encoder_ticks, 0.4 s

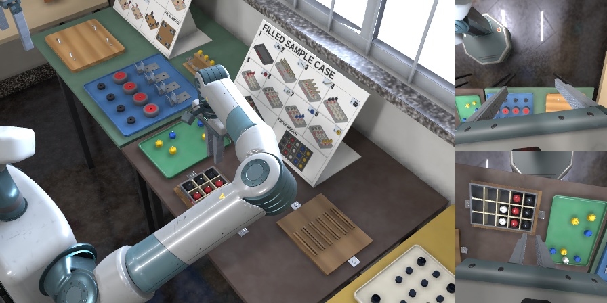R joints 122 25 -104 99 -62 86 -103, 562 -86 69, -1 0 -100, 14 99 0, 24. L joints 14 136 6 98 138 -102 10, 352 505 276, 0 0 -100, 0 100 0, 128. Torso joints 378. Base. Camera -54 -776 1093, 47 49 -74, 71 -70 -1
3432,2333,863,3176,1347,3030,882,24,2208,3590,2114,3160,3620,884,2159,128,378,0,0,2048

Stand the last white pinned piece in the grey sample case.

3378,2159,866,2911,1338,3053,802,24,2209,3590,2113,3161,3621,884,2160,128,379,0,0,2048
